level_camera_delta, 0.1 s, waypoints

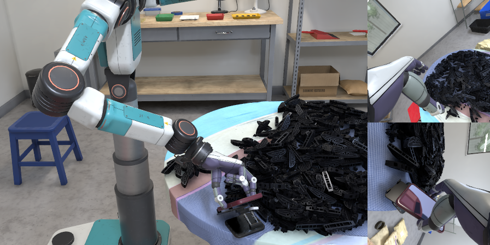R 118 566 769, 26 74 -62, 92 0 39, 66, tips 14 6 122, 23 88 123, 6 88 123, -8 29 64, -17 31 56. L 317 93 1176, 0 100 0, -100 0 6, 93, tips 15 10 122, 21 -103 119, 4 -105 123, -13 -106 119, -28 -102 98. Camera 657, -2 41 91, 100 4 0

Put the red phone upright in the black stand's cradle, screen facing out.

R496517510502499501486t500527496i499486500m499486498r500500498l500500501 L500500500500500500500
